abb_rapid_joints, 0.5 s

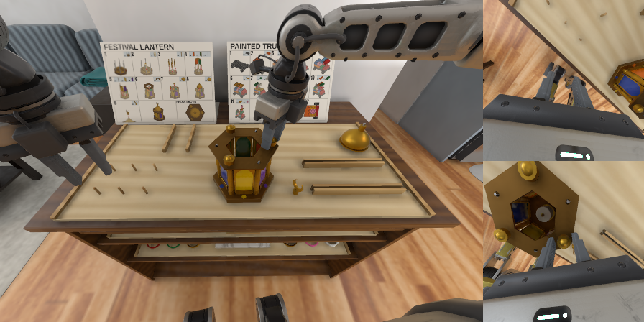R joints 111 40 -103 108 -77 81 -155, 430 -133 165, 7 6 -100, 64 -77 0, 33. L joints 101 58 -82 121 -76 101 -93, 358 217 194, 0 0 -100, 37 -93 0, 36. Torso joints 353. Base. Head -9 46. Camera 120 -12 427, 69 -11 -72, -16 -99 0
T_ROB_R: MoveAbsJ [111.0,40.2,-103.2,107.7,-77.0,80.9,-154.7], vmax, fine, tool0;
T_ROB_R: g_MoveTo 32.8;
T_ROB_L: MoveAbsJ [100.6,57.8,-82.2,121.1,-76.2,101.3,-93.3], vmax, fine, tool0;
T_ROB_L: g_MoveTo 35.6;
Set_torso [353.0];
Set_base [0.0,0.0,0.0];
Set_head [-9.0,45.9];

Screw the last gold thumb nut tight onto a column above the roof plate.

T_ROB_R: MoveAbsJ [110.7,36.6,-103.8,103.2,-74.2,85.1,-156.0], vmax, fine, tool0;
T_ROB_L: MoveAbsJ [100.6,57.8,-82.2,121.1,-76.2,101.3,-93.4], vmax, fine, tool0;
